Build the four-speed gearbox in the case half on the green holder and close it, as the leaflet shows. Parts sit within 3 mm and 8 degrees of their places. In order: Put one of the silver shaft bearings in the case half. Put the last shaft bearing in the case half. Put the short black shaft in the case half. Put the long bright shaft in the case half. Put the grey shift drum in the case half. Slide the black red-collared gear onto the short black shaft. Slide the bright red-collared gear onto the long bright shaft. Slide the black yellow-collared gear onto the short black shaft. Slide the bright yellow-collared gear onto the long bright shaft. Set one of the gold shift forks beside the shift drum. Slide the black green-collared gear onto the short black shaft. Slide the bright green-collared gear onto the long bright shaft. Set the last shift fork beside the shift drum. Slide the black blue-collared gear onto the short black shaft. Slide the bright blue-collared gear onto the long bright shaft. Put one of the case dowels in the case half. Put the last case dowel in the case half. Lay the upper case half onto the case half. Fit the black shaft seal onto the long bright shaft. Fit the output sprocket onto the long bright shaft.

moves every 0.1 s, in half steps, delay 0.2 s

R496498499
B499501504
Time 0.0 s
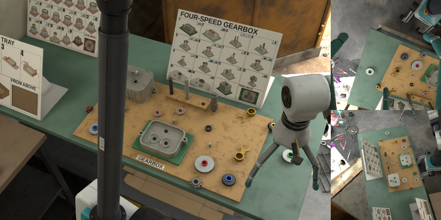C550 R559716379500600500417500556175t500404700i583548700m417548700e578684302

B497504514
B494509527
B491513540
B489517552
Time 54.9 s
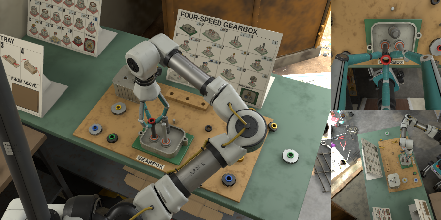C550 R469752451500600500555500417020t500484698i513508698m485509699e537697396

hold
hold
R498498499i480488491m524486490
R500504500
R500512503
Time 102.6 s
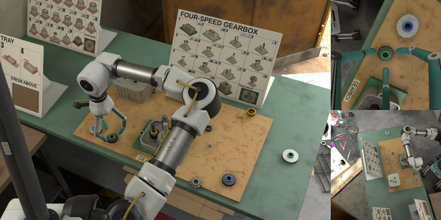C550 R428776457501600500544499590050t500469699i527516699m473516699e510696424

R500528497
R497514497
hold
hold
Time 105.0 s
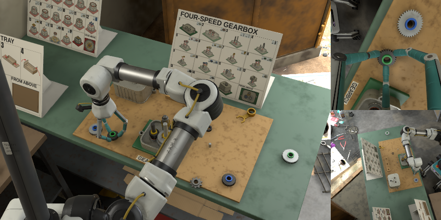C550 R430778457501600500544499590033t500480698i521513699m479512699e512697423

R599404483e568488427
R602404483e564488426
R603404482e558490426
R601412482
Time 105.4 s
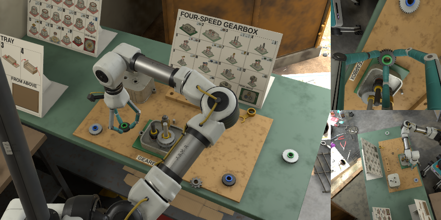C550 R445762455500600500544500590033t500480698i521513699m479512699e523694412

R592438483
R577470485
R552504491
R528526494
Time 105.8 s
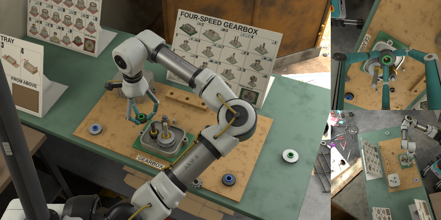C550 R460749453500600501544500590033t500480698i521513699m479512699e532693401

R510526498
R501516498t500516495m525487490
hold
hold
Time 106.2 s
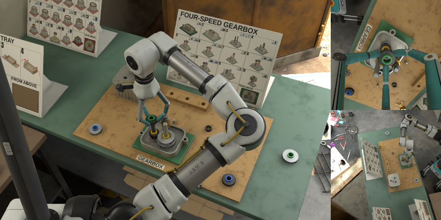C550 R469751451500600500544500590033t500480698i521513699m479512699e536697397

hold
R498504496
R498510493
R499516492
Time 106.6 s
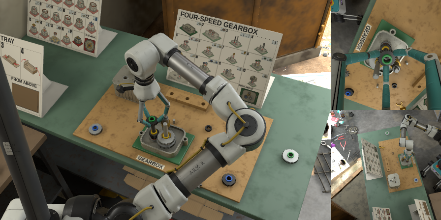C550 R469752451500600500544500590033t500480698i521513699m480512699e536697397

R498522493e509510492
R498538496e508512494
R497550497
R498550499
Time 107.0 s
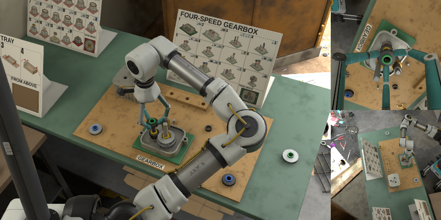C550 R469754451501600500544500590033t500480698i521513699m480512699e537698396

R498540499
R498524496
R497510497t500515496i475487491m524486490
hold
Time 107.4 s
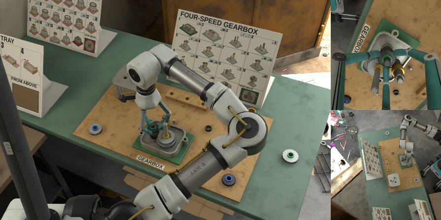C550 R469763451501600500544500590033t500480698i521513699m480512699e538700396

hold
hold
R498496499t500508498i487493496m513493496
Rt500501500i500500501m500500501
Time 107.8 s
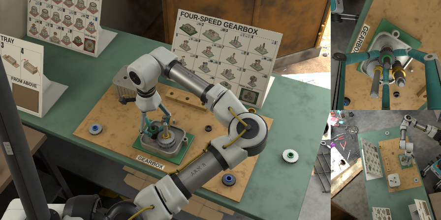C550 R469764451501600500544500590033t500479699i521513699m480512699e538701396

R498494499t500499500i501500500m499501500
R498492499t500499500i501501500m499501500
R497478497t500498499i501501499m499501499
R498460499t500497500i502501500m498501500
R503428497t500490500i507504500m493504500
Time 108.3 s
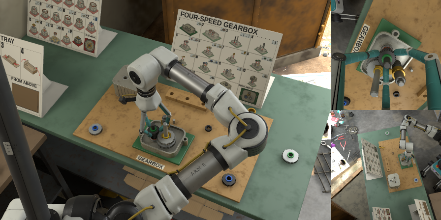C550 R469764451500600500544500590037t500477699i523514700m478513700e538701396

R515404494500502500500t500486501i511506500m490506500
R546402488500514500500i508504500e512480466
R580418485500528500500
R610448479500548500500t500498500i501500500
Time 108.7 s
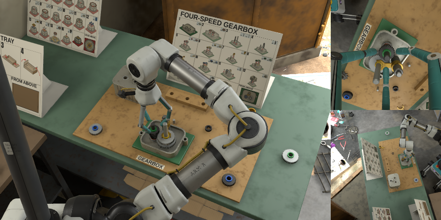C550 R470755451500600500545500590054t500467699i529518699m471517699e538699396

R627478478500564500500m499500500
R636498477498576499500
R637508475498580499500
R635516474500580497500
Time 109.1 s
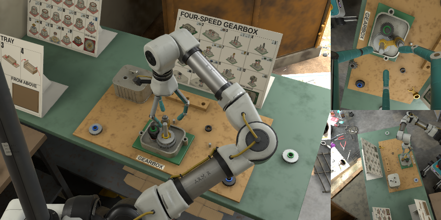C550 R486744448500600500564500577064t500461699i533519699m467520699e543700386

R634520476500580497500
R634524476500580497500
R634526476501580498500
R634528476501580498500
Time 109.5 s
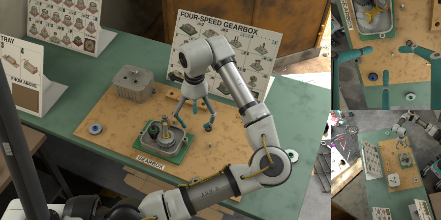C550 R509747445500600500591500541064t500461699i533519699m467519699e550708373

R634528476501580498500
R634528476500578497500
R634528476500578497500
R634528476500578497500
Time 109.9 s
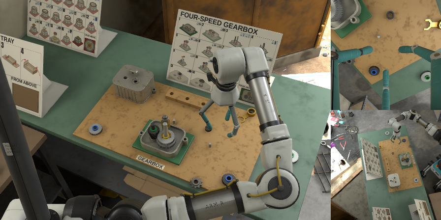C550 R529751442500600500600500501064t500461699i533519699m467519699e553716363

R634530476500580497500
R634530476500580497500
R634528476501580498500
R634530476501578498500
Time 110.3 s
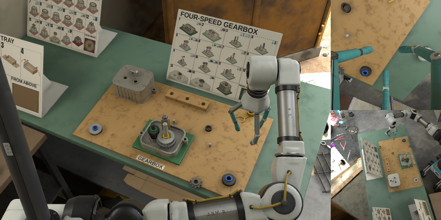C550 R554757438500600500588500452064t500461699i533519699m467519699e554721356

R631534476500574497500
R616550479500556497500
R592566483500534497500
R557570487
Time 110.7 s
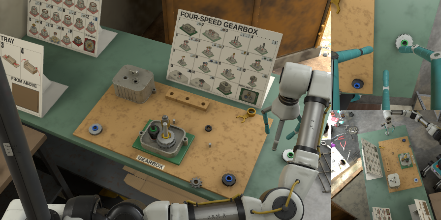C550 R577762435499600500558500418064t500461699i533519699m467519699e554723354

R528560492
R508538496
hold
hold
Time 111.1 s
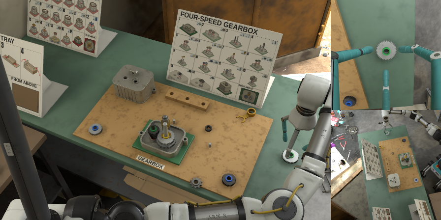C550 R590774433500600499545500411064t500461699i533519699m467519699e554724353

hold
hold
hold
hold
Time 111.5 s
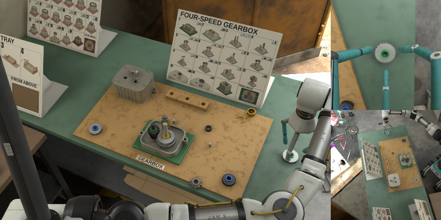C550 R590776433500600500545500411064t500461699i533519699m467519699e555725352

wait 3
R494512498
R493528496
R494542498
R496542499
R496530499
hold
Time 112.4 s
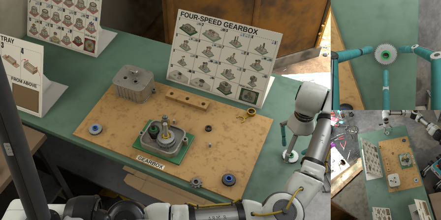C550 R589780433500600499545499411064t500461699i533519699m467519699e555726351

hold
hold
hold
Rt500503500i498499500m502499500
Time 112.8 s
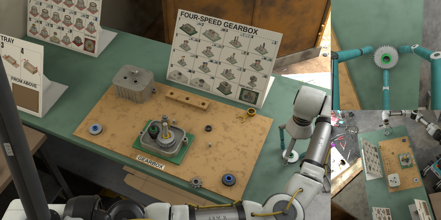C550 R589784433500600500545500411064t500461699i533519699m467519699e555726350

R500498497t500505500i496498500m504498500
hold
Rt500505500i496497500m504498500
Rt500505500i496497500m504498500
Rt500505500i496497500m504498500
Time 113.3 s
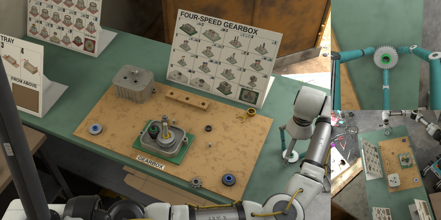C550 R589785433500600500545500411056t500466699i530518699m470518699e555726350

Rt500499500i496498500m504498500
Rt500507498i492495498m508495498
Rt500514496i483490495m517490495
Rt500521494i475486492m524485492
R497492497
R491478498t500519495
R482462500m524485492
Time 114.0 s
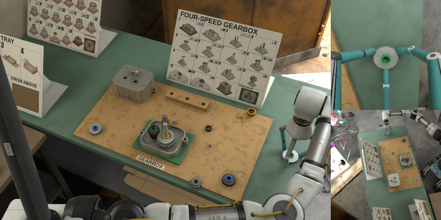C550 R590785433500600500545500411048t500470699i526515699m473516699e555726350

R449448505
R417440509
R389442512
R373444512
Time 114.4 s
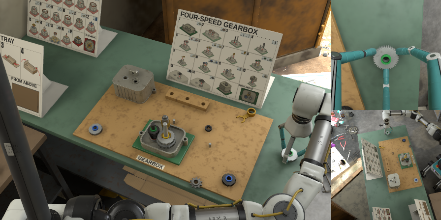C550 R587781433500600500545500411048t500470698i526516699m473516699e555726350

R366446514
R364446515
R364446515
R364448515
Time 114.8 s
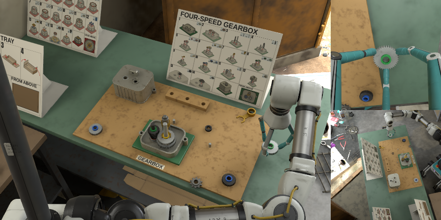C550 R568772435501600500545500411048t500470698i526516699m473516699e555725350

R365448516
R365448516
R364446515e495472553
R364448515
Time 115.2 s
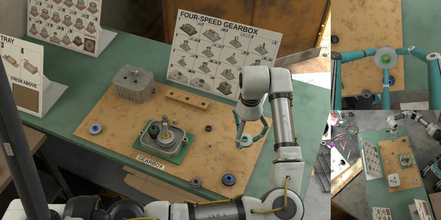C550 R546764438501600500545499411048t500470698i526516699m473516699e554723355

R365446513t500518496i477485492m524484492
R365448513
R365448516
R365448516
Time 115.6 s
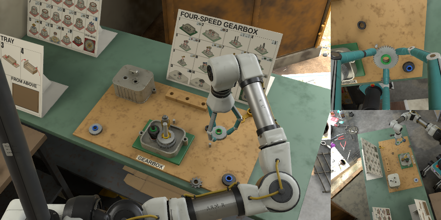C550 R523756441501600500545500411048t500470698i526515699m473516699e553718365

R364448515
R365450513
R373458512
R390472511
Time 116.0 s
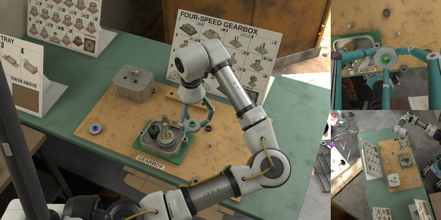C550 R501748443501600500545499411048t500470699i526515699m473516699e549712379

R421496508
R452516502
R477520499
hold
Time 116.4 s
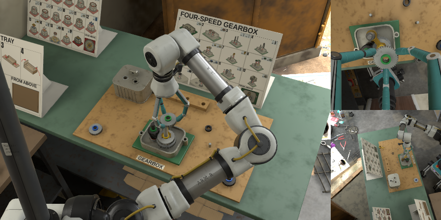C550 R483743446501600500545499411048t500470699i526515699m473516699e542707392

hold
hold
hold
hold
